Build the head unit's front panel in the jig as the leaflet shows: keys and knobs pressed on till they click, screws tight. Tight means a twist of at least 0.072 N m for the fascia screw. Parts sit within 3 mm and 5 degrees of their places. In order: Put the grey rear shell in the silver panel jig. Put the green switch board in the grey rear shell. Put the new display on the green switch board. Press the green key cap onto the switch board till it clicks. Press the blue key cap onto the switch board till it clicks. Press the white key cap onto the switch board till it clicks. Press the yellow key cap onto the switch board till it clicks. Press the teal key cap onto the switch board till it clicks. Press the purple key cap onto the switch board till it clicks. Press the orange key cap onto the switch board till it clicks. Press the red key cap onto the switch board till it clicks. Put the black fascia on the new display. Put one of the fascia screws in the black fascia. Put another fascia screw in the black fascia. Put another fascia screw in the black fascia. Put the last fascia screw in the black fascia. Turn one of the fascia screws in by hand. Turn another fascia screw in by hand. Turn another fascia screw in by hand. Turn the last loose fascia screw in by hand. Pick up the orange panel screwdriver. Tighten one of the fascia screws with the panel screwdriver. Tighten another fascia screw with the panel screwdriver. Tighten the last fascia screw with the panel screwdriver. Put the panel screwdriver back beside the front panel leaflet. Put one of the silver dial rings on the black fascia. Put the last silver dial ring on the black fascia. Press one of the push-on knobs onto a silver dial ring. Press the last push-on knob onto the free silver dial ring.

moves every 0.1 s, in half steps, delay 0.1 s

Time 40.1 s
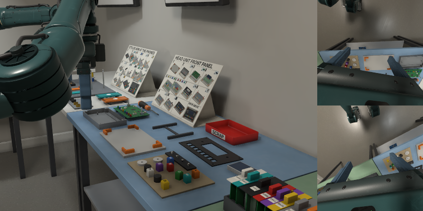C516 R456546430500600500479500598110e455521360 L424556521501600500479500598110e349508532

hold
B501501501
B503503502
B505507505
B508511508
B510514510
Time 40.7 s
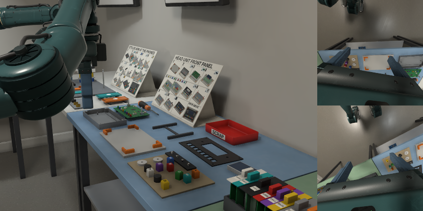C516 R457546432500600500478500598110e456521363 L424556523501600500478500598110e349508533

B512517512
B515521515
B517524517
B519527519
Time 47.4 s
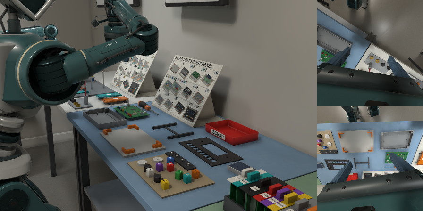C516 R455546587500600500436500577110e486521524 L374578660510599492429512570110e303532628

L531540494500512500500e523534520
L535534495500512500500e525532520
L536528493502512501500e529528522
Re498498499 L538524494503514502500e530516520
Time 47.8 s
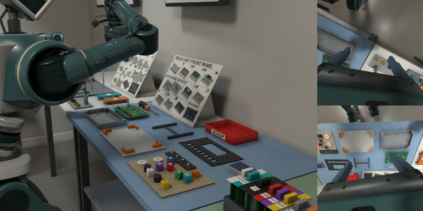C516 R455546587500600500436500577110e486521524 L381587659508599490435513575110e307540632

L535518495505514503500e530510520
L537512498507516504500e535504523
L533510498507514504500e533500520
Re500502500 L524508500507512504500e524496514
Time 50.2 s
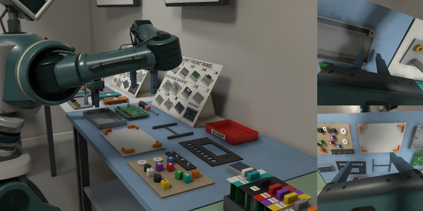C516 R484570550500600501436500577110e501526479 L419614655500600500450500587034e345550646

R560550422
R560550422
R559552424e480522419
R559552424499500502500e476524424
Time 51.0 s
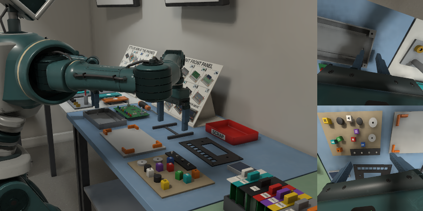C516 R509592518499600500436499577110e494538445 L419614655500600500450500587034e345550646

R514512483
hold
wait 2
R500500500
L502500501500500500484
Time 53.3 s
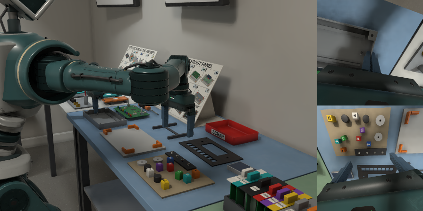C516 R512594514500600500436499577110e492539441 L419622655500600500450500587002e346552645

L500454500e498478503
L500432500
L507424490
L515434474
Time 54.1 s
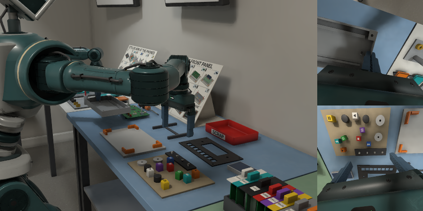C516 R512594514500600500436500577110e492540441 L426603643500600501450499587002e349546646

L556500403e567498497
L555500404498502499500
L555498404
L555498404497504498500
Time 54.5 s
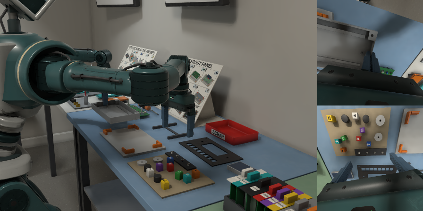C516 R512594514500600500436500577110e492540441 L438603622500600501451498587002e364547646

L555498404
L555498404
L553502408498502499500
L548506414e573506463
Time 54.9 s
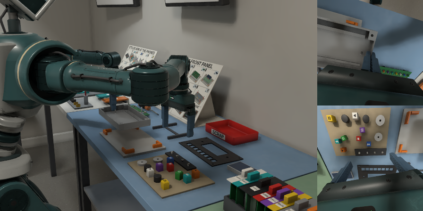C516 R512594514500600500436500577110e492540441 L449603601500600501452499588002e383549640

L537518434e556508468
L523536462e528518480
L510542482e508522491
L502534497e499516497
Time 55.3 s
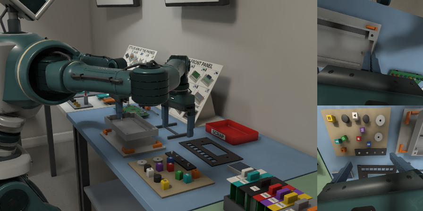C516 R512594514500600500436499577110e492539441 L456609589500600501453499588002e395551633

L500518500
L500508500
hold
L500500500
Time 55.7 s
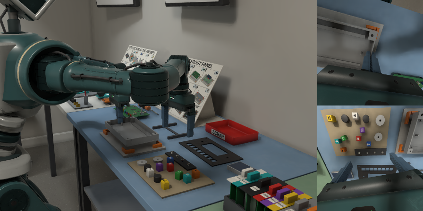C516 R512594514500600500436499577110e492539441 L456612589500600501453499588002e395554632

hold
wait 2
L501498498497500498500
hold
hold
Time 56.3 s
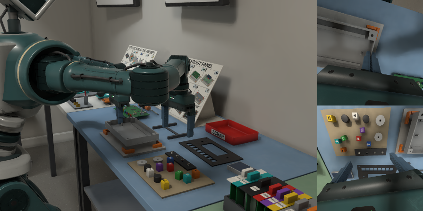C516 R512594514500600500436499577110e492539441 L456613589501600500453500588002e395554633

L500502500
L500508500
L501514498
L501518498
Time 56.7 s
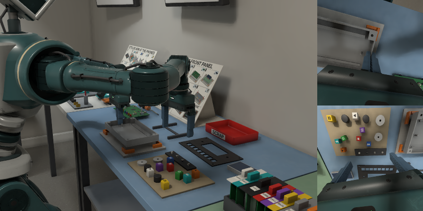C516 R512594514500600500436499577110e492539441 L456614589501600500453500588002e395555633

L501520498
L501518498
L501514498
L500510500
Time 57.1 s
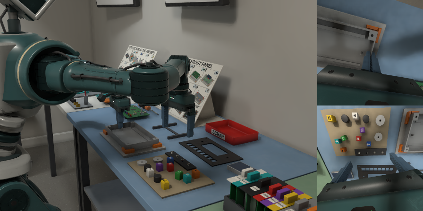C516 R512594514500600500436499577110e492539441 L457618589501600500453500588002e395557632

hold
hold
hold
L500502500502500501514
L500500500502500501513
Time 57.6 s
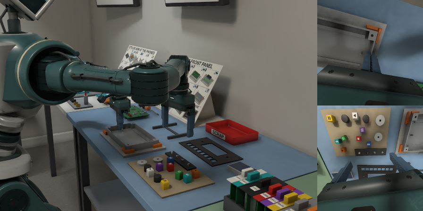C516 R512594514500600500436499577110e492539441 L457619589501600500453501588002e395558632

R500500500501500498500 L500490500
L500476500
L500456500
L502442504500500500519
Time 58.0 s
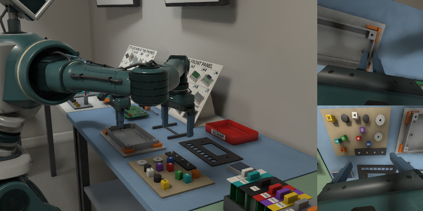C516 R512594514500600501436500577110e492539441 L457616589500600500453500588015e395556632

L509444526
L520458549
L531478576e488478511
L536492594e493484507
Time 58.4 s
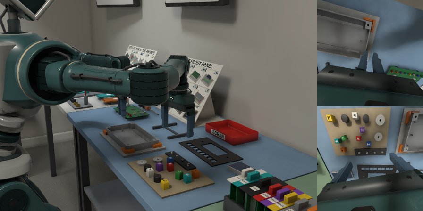C516 R512594514500600501436500577110e492539441 L460605596500600500453500588015e395551633

L539500603e495492504
L540500602e504496498
L540500602e512492493
L540500602
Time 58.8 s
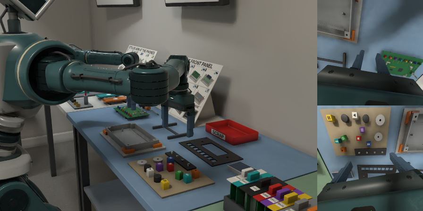C516 R512594514500600501436500577110e492540441 L468605618500600500453500588034e394549634

L540502599
L536504589501500498500
L527506564
L515508534
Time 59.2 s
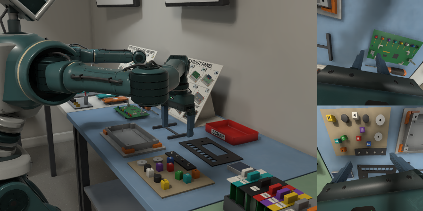C516 R512594514500600501436500577110e492540441 L476605638500600499453500588034e400548630

L507506514
L504504505
hold
hold
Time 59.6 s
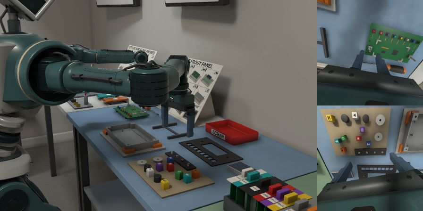C516 R512594514500600501436500577110e492540441 L477606641500600500453500588034e403548628

hold
L499500502
hold
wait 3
R500498500497500501500
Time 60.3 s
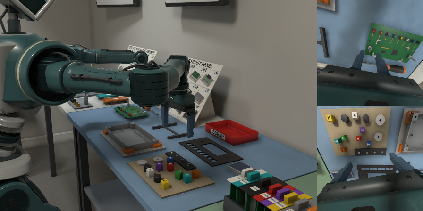C516 R512594514500600501436500577110e492540441 L477606641500600500453500588034e403548628

hold
L500500500500500500492
R501500498 L498504499
L497510498
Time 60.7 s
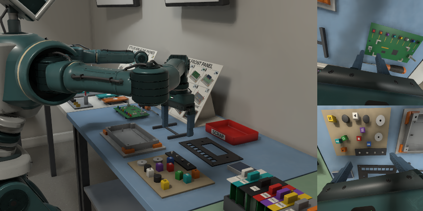C516 R512594514500600500436500577110e492540441 L477606641500600500453500588029e403548628

L497520498
L497528498
L498532499
L500532500
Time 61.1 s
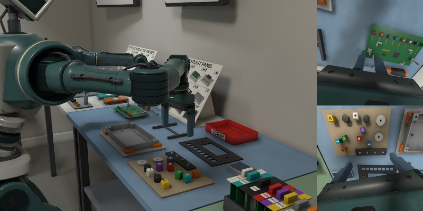C516 R512594514500600500436500577110e492540441 L476611641500600500453500588026e402550628

L501534498
L500532500
L500524500502500501500
L500516500
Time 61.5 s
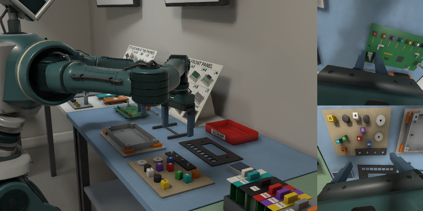C516 R512594514500600500436500577110e492540441 L476618641500600500453500588026e403554627

L500508500
hold
hold
L500500500500500500474
hold
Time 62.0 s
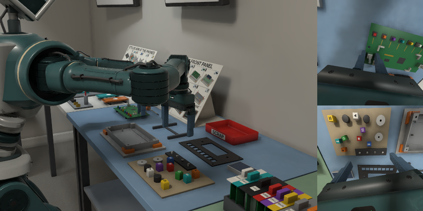C516 R512594514500600500436500577110e492540441 L476619641500600501453499588026e403555626

hold
hold
hold
hold
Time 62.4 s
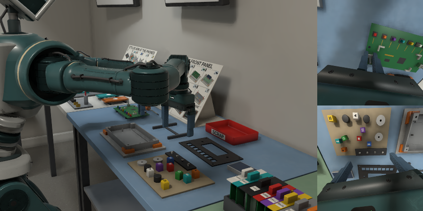C516 R512594514500600500436500577110e492540441 L476619641500600501453499588013e403555626

L500496500
L500486500
L500468500e496478507
L499444497e496468509
L500430493e496464509
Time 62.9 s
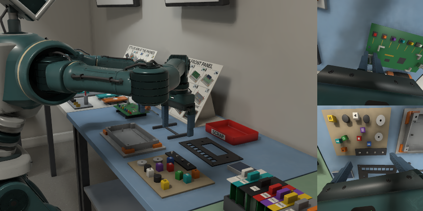C516 R512594514500600500436500577110e492540441 L476615640500600501453499588013e403553627

L504438469e496474507
L506460441e498482503
L506482415e501494498
L508494402e511502491
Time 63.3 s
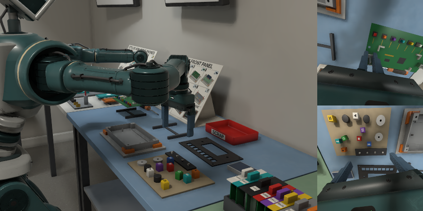C516 R512594514500600500436500577110e492540441 L477604632500600501453499588013e402547629

L509500390e518506483
L509500393e523502480
L510500391e527502475
L509500393e529500471
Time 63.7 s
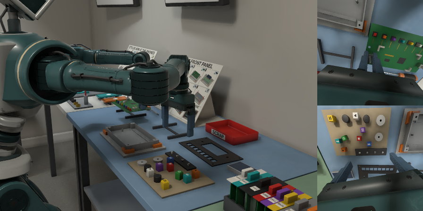C516 R512594514500600500436500577110e492539441 L479604609500600501453499588013e405548626

L509498393
L510498391498500499500
L509500393
L509500393
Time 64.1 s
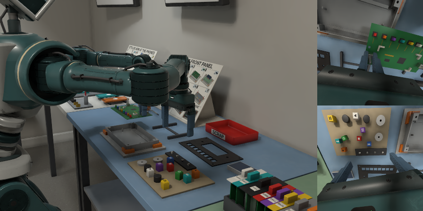C516 R512594514500600500436500577110e492540441 L481604585500600500453500588013e412548619

L509500393
L510500391
L508500395500498500500e536496435
L507504404
